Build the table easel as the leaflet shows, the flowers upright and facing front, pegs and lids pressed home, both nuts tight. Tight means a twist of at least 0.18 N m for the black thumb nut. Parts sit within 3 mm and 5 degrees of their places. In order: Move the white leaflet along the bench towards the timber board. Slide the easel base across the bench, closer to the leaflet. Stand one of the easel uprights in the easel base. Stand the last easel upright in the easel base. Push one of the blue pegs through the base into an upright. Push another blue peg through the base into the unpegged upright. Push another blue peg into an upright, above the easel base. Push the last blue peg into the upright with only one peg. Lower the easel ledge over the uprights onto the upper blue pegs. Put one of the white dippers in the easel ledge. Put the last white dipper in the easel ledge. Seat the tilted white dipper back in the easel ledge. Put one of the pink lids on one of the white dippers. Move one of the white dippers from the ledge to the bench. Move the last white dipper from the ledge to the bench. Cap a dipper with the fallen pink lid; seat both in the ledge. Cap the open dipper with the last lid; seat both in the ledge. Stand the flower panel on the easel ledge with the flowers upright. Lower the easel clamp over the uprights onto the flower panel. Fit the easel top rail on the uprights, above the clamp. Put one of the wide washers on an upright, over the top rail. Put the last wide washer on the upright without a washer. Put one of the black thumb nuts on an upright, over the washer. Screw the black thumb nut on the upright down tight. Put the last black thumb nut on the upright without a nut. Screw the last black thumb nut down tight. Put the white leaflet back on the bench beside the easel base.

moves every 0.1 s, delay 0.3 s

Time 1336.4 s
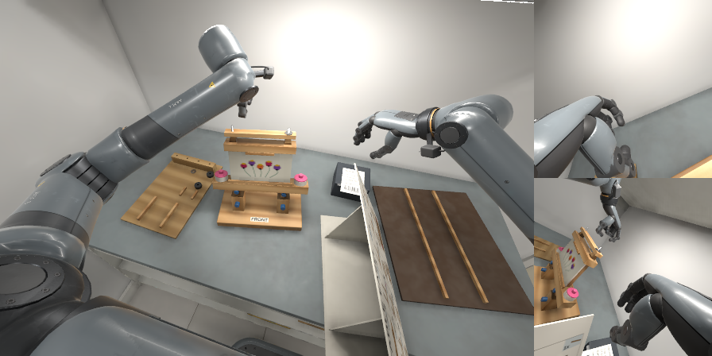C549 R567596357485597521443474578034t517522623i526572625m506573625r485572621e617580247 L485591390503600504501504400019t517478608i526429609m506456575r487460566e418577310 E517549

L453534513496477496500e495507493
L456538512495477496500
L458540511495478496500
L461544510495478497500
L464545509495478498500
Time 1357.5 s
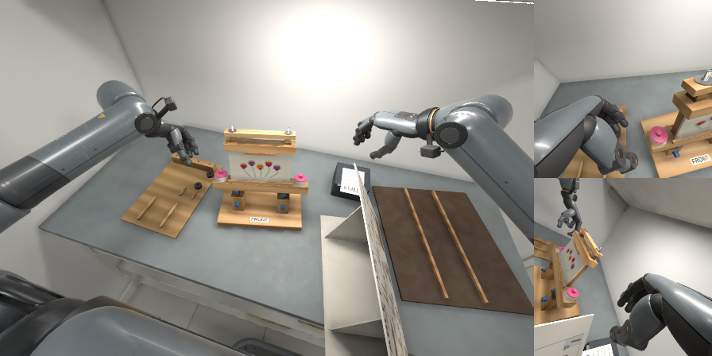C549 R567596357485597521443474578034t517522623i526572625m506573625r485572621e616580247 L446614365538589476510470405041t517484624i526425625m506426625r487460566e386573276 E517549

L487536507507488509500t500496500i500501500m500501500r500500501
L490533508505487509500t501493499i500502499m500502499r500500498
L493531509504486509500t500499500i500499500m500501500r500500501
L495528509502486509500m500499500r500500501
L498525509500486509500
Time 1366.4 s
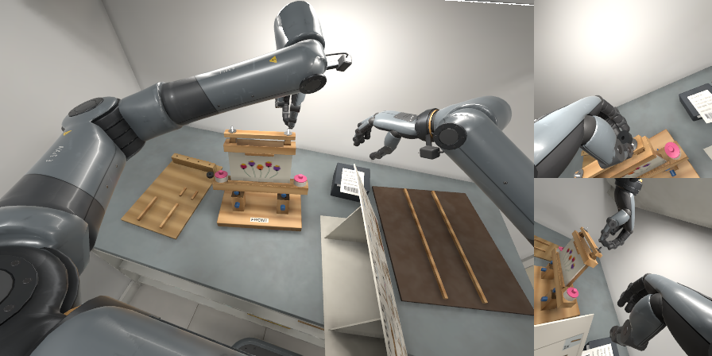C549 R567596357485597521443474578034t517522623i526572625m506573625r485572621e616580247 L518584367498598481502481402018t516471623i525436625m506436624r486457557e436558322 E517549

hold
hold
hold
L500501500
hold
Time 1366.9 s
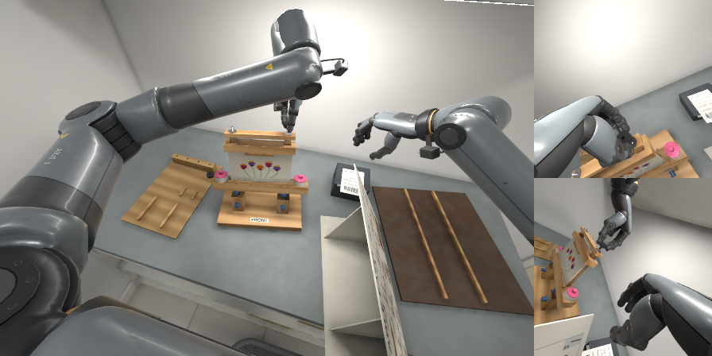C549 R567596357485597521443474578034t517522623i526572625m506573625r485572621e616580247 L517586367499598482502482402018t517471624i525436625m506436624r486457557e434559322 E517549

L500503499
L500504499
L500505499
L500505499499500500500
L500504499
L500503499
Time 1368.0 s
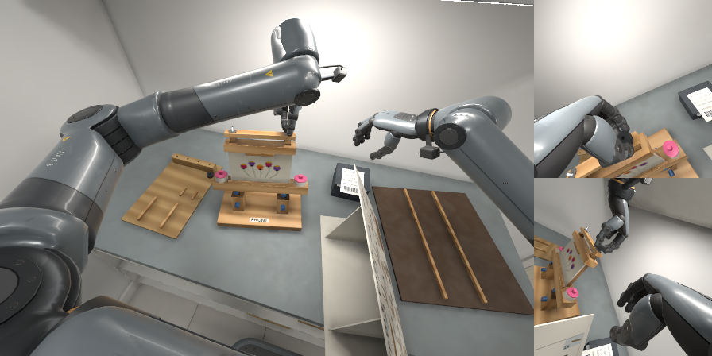C549 R567596357485597521443474578034t517522623i526572625m506573625r485572621e616580247 L517589367499598481502481402018t517471624i525436625m506436624r486457557e434560322 E517549

L499504499499545492500t504471489i499516495m500512495
L497503499499553490500t504471488i499516494
L497503499499554490500t504470488i499517494m500513495
L499504500500554490500
L499504501499554490500i499518494
L499504501499554490500
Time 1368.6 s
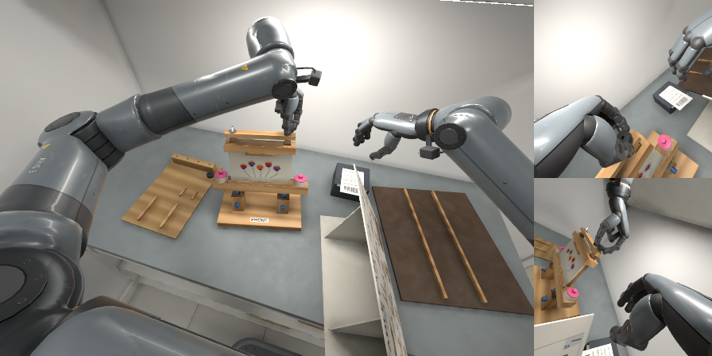C549 R567596357485597521443474578034t517522623i526572625m506573625r485572621e616580248 L517589367498598481451482415017t517470624i525436625m506436624r486457557e425562319 E517549

L499504500499550490500t502478492i499513495m500510496
L500504500499531493500t501492498i500505499m500503499
Lt500501500i500499500m500499500
Lt500501500
L499503499500496502500t500501500i500498500m500498500
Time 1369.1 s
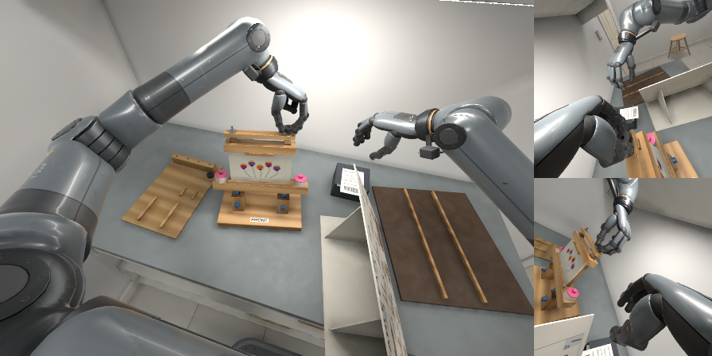C549 R567596357485597521443474578034t517522623i526572625m506573625r485572621e616580247 L516589367499598482400498496017t518470624i525436625m506436624r486457557e429564320 E517549

L499503500500478505500t500501500i500498500m500497500
L499501500500458508500t500506500i501494500m500494500r500501501
L500499499501449509500t499507500i501493500m500493501r500501505
L501499498501447510500i500496500m500496501e487489497
L502499499501446510500t499502500r500501505
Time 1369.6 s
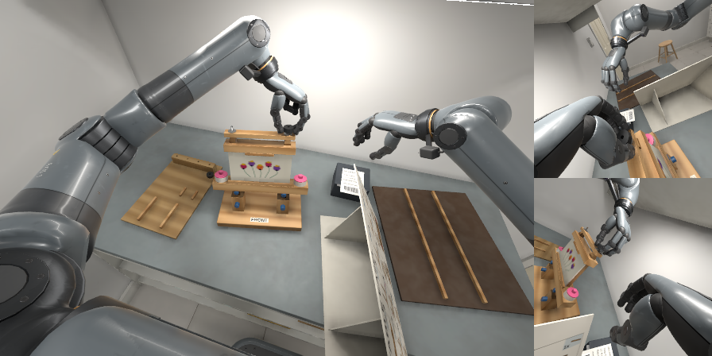C549 R567596357485597521443474578034t517522623i526572625m506573625r485572621e616580247 L516590367498598481400496491023t518473624i525433625m506434624r486457557e428565319 E517549

L503499500501447510500t500494500i500504500m500503500r500502506
L503500500501447509500t500493500i499509500m500508500
L502500500501450509500t500494500i499511500m500510500
L500499500500469506500t500495500i499506500m500505500
L500499500500489503500t500499500i500501500m500501500
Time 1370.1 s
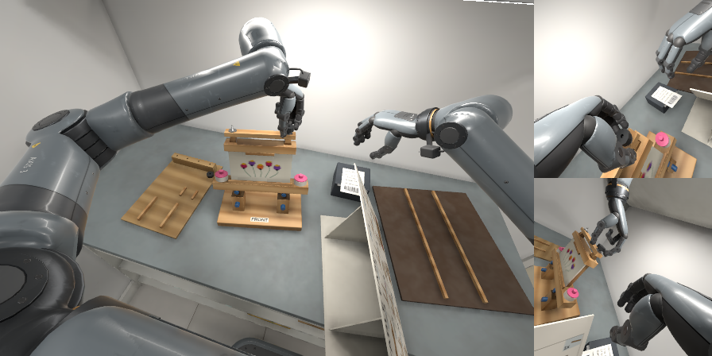C549 R567596357485597521443474578034t517522623i526572625m506573625r485572621e616580247 L517590366498598481455482412033t517478624i526428625m506429625r487459564e425560319 E517549

Lt502487496i500505498m500505497r500500499
L499500500500504499500t503476492i499511496m500511495r500500497
L499500499499523496500t503476492i499512496m500512495
L499499499499543492500t502478493i499512496r500500497e470500490
L499499499499552490500t502477492i499513496m500512495r500500497
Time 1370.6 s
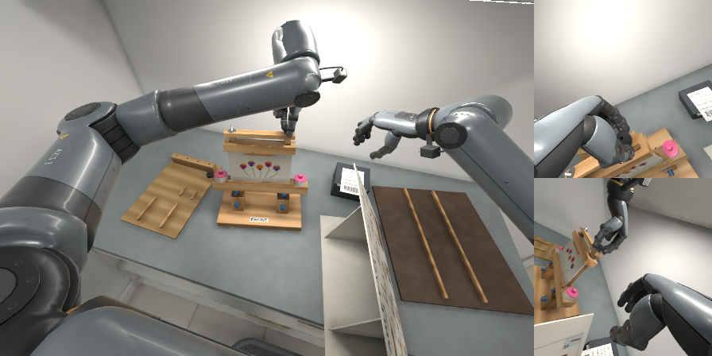C549 R567596357485597521443474578034t517522623i526572625m506573625r485572621e616580247 L517590366499598481503481402021t517473624i525436625m506435625r487460566e433559322 E517549

L498499500500554489500t503474490i499514495m500514494r500500497
L498500501500554489500t503471489i499516495m500515494r500500497
L499500501499553489500t503470488i499516494m500516493r500500497
L499500501499553490500
L500500501499550490500t502477492i499512496m500512495
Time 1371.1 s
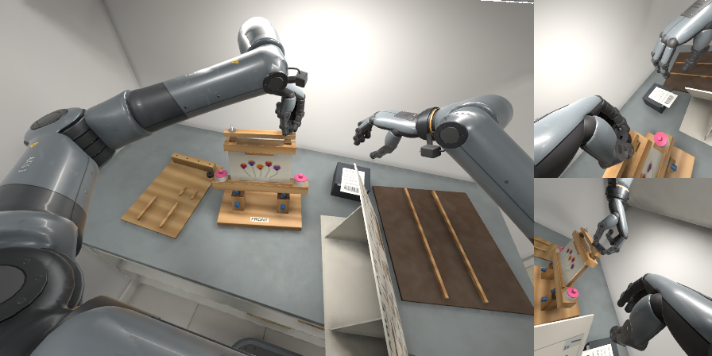C549 R567596357485597521443474578034t517522623i526572625m506573625r485572621e617580247 L517590366498598481434484427018t517471623i525437625m506436624r487460561e423560318 E517549

L500500500499532493500t501492498i500504499m500504499r500500501
L500499500500512497500t500501500i500499500m500499500
Lt500501500i500498500m500499500
Lt499501500i500498500m500498500
L500500500t500502500i500498500m500498500
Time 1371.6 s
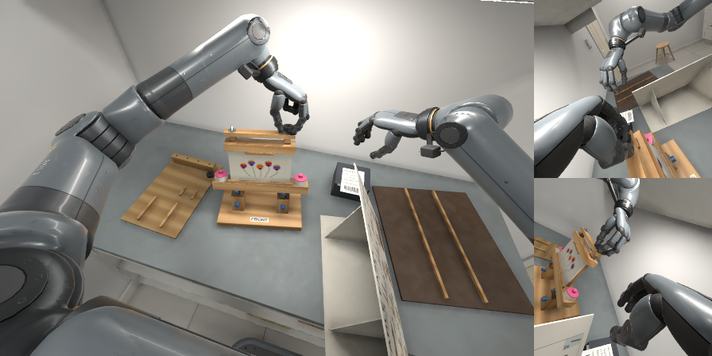C549 R567596357485597521443474578034t517522623i526572625m506573625r485572621e616580247 L516589366499598481400499504018t517471623i525437625m506436624r487460559e430563320 E517549

Lt500505500i501494500m500495500r500500501
Lt500506500i501493500m500493500r500500504
Lt499504500i500495500m500496500r500500505
Lr500500505
hold
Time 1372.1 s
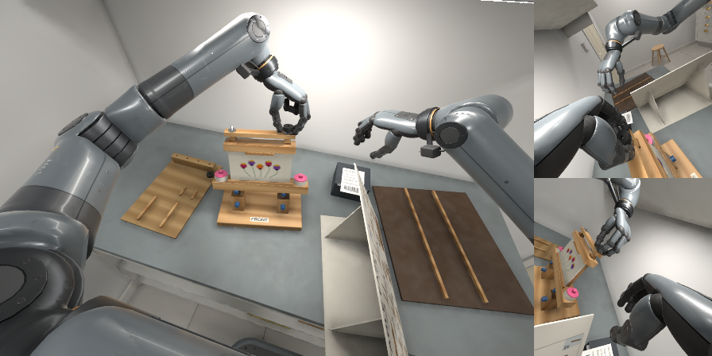C549 R567596357485597521443474578034t517522623i526572625m506573625r485572621e616580247 L516589366499598481400500506026t517475624i525432625m506432625r487460560e431563320 E517549

Lr500500502
hold
hold
L499499500500477505500
L499498501500454509500
L499497499501447509500
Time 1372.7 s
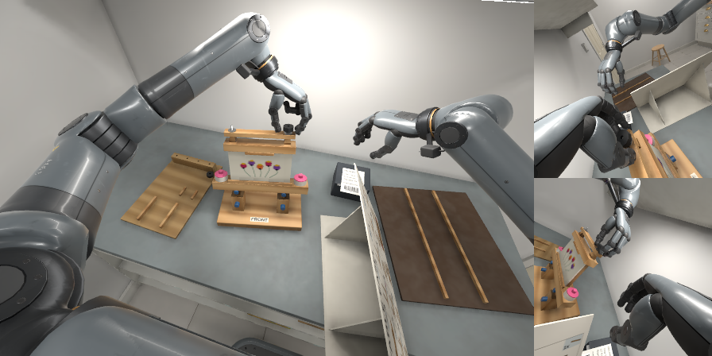C549 R567596357485597521443474578034t517522623i526572625m506573625r485572621e616580247 L516589366499598481400500506034t517479624i526427625m506428625r487460566e431563320 E517549

L501498498501447509500
L503499499501447510500
L503500500501447510500t500497500i500503500m500503500
L503500500501447510500t500491500i499509500m500509500
L502499500501451509500t500497500i500502500m500502500
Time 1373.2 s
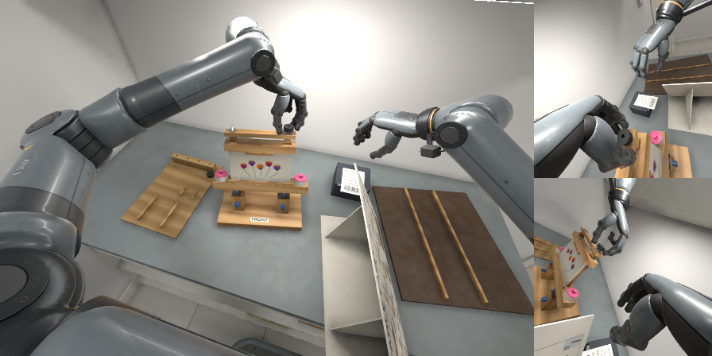C549 R567595357485597521443474578034t517522623i526572625m506573625r485572621e617580248 L516589367498598480424486437034t517479624i526427625m506428625r487460566e422560318 E517549

L501499500501469506500t501487497i499507498m500506498r500500498
L500500499500489503500t500497500i500505500m500501500r500500501
Lt500502500i500504500m500501500r500500501
L499500500499504499500t501496499i500501500m500504499r500500501
L499500500499523496500t502482494i500506497m500509496r500500497e483498495
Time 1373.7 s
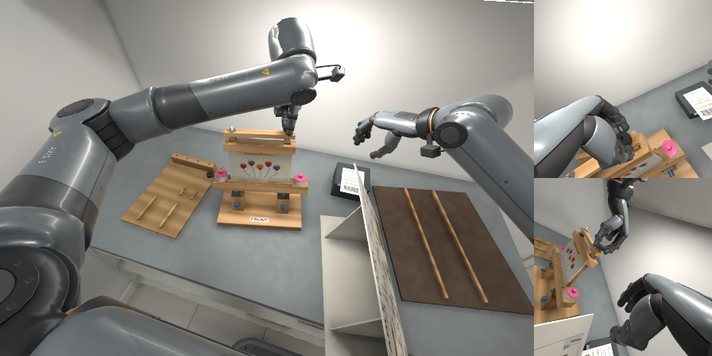C549 R567596357485597521443474578034t517522623i526572625m506573625r485572621e616580247 L517589367499598481501481402023t517472623i525433624m506433625r487460566e432557322 E517549

L499500500500543492500t502477493i499507497m500510496
L498500500500552490500t502478493i499509497m500510496r500500497
L497499500499554489500t502476491i499510497m500512495r500500497
L497500501499554489500t502474490i499512496m500513494r500500497
L498500502500553489500t502473489m500514494r500500497
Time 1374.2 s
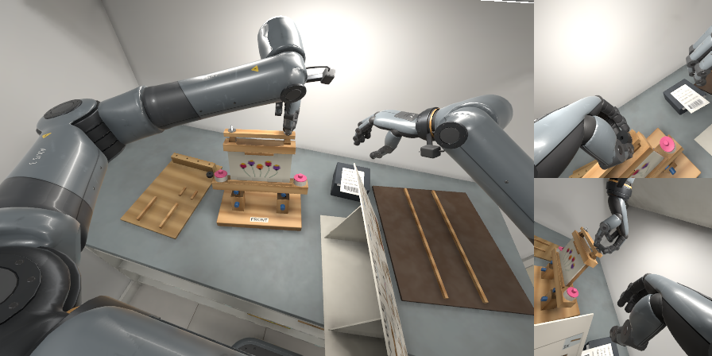C549 R567596357485597521443474578034t517522623i526572625m506573625r485572621e616580247 L517589366498598481469481407018t517470623i525436624m506434624r487460564e426557320 E517549

L499500502500553490500i499513496r500500497
L499500502499550490500t501480493i499510497m500511496
L500500501499531493500t500493498i500503499m500504499r500500501
L501500501500511497500t500501500i500499500m500499500
Lt500501500i500499500
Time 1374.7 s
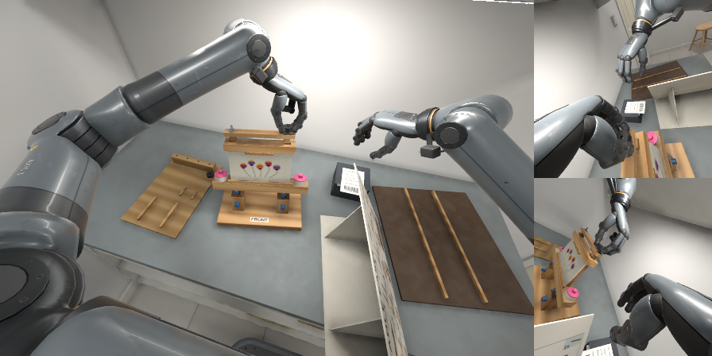C549 R567596357485597521443474578034t517522623i526572625m506573625r485572621e616580248 L516589367498598481403494478017t518469623i525436624m506434624r487460560e425561319 E517549

L500500500500496501500t499501500i500498500m500498500
L500500501500477505500t499502500i500498500m500498500
L500500501500457508500t499505500i500495500m500495500r500500501
L500500499501449509500t499507500i501494500m500496500r500500503
L501499498501448510500m500498500r500500504
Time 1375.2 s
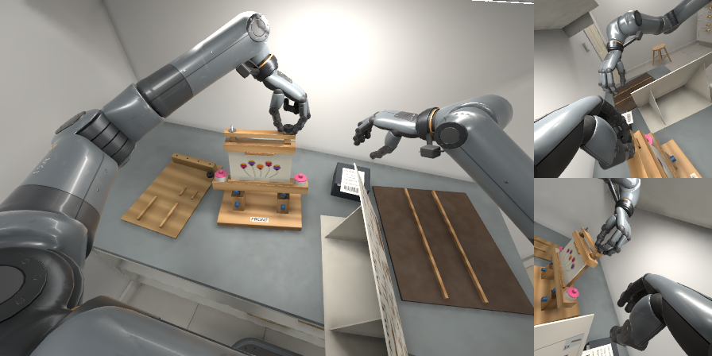C549 R567596357485597521443474578034t517522623i526572625m506573625r485572621e616580247 L516589367499598481400499503022t519472623i525434624m506432624r487460561e430562320 E517549

L502499498500447510500t499503500i500498500r500500504
L503499499501447509500t499497500i500502500m500503500r500500503
L503500500501446510500t500491500i499508500m500508500
L502500500500450510500t500489500i499511500m500510500e531493512
L501500500500469506500t500497500m500505500
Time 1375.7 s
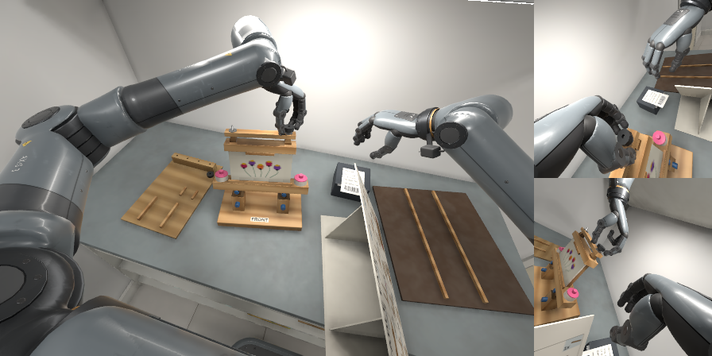C549 R567596357485597521443474578034t517522623i526572625m506573625r485572621e617580248 L516589367498598480438483423034t517479623i526427624m506428624r487460565e422558318 E517549

L501500500501489503500t500503500i500504500m500500499
L499500499500498501500t502490497i500503499m500506497r500500499
L499500499499504499500t503478494i500506498m500510496r500500497
L499500500499523496500t502480494
L499500500500543492500t502479493i499508497m500511496r500500497
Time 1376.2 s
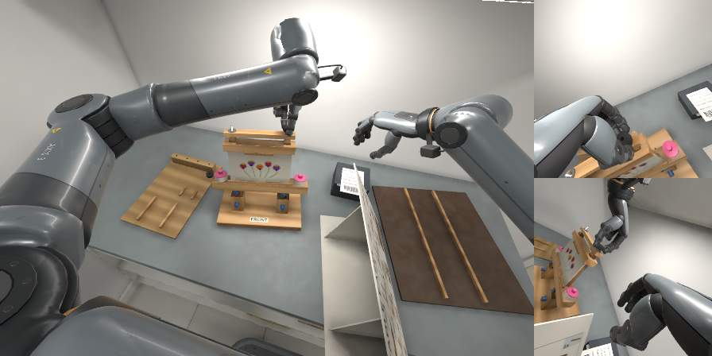C549 R567596357485597521443474578034t517522623i526572625m506573625r485572621e616580247 L517589367499598481502481402022t516474624i525437625m506435625r487460567e432556322 E517549

L498500500500551490500t502479493i499510497m500512496r500500497
L497500500499553490500t502476491i499511496m500513495r500500497
L497500501499554490500t502473490i499513496m500515494r500500497
L498500501499554489500t502472488i499514495r500500497
L499500501499554489500
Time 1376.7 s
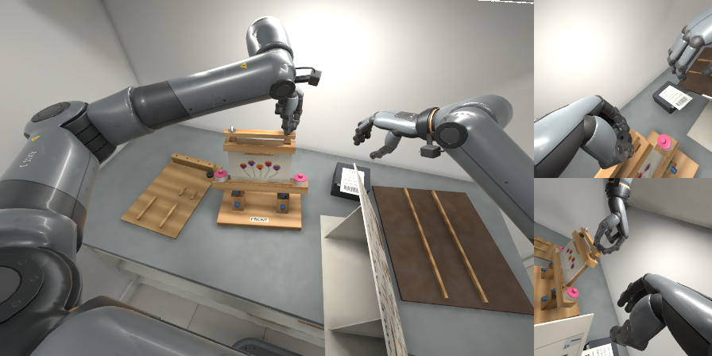C549 R567596357485597521443474578034t517522623i526572625m506573625r485572621e616580247 L517589366498598481451483415018t518470623i525436624m506435624r487460562e423558319 E517549

L499500501499550490500r500499498
L500500501500531493500
L500500501500512497500
Lt501473489r500499499
hold
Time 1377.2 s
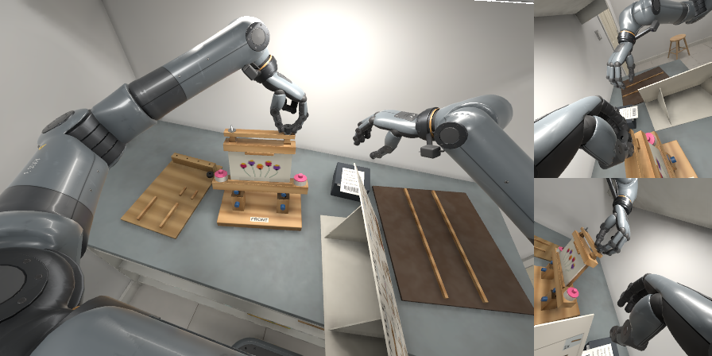C549 R567596357485597521443474578034t517522623i526572625m506573625r485572621e616580247 L516589367498598481400497496017t518469623i525437624m506435624r487460558e428561320 E517549

Lt501479493i499510497m500512496
Lt500493498i500503499m500504499
L500500501500499501500t500501500i500499500m500499500r500501501
Lt500501500i500499500
L500500500500496501500t500501500i500498500m500498500
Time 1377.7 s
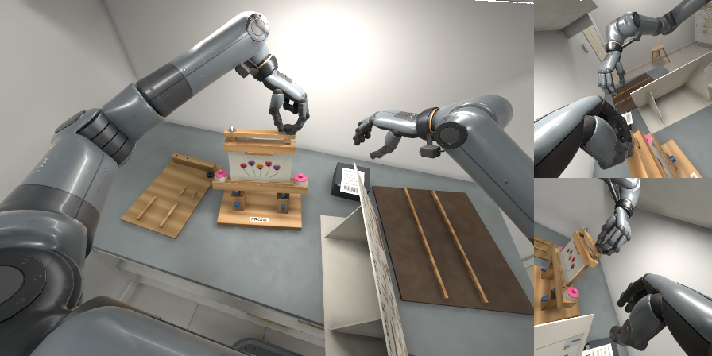C549 R567596357485597521443474578034t517522623i526572625m506573625r485572621e616580247 L516589367499598481400500506018t518470623i525436624m506435625r487458557e430562320 E517549

L500500500500477504500t500501500i500498500m500498500e483495495
L500500500500457508500t500505500i501494500m500495500r500500501
L500499499501449509500t499507500i501493500r500501505
L501500498501447509500t499505500r500501506
L502500499500447510500i500499500r500501506
